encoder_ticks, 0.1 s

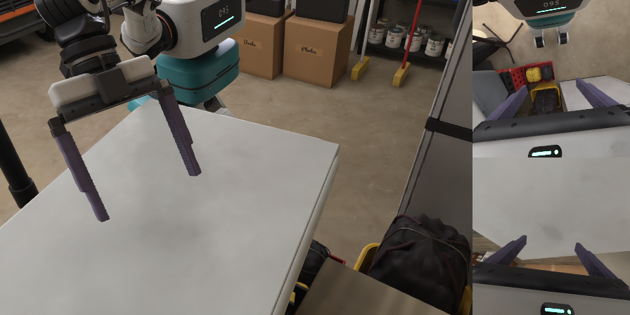R joints 141 26 112 39 51 75 136, 508 -699 1095, 53 -20 -82, 34 94 -1, 128. L joints 157 -10 -129 50 -12 108 -133, 371 -33 1155, 0 0 -100, 0 100 0, 128. Torso joints 205. Camera 832 -960 1478, -43 63 -64, 84 55 -3
3648,2345,3321,2494,2626,2899,3600,128,3836,1931,585,2612,1909,3274,540,128,205

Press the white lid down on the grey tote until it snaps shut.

3684,2319,3298,2501,2618,2934,3608,128,3836,1931,585,2612,1909,3273,540,128,205
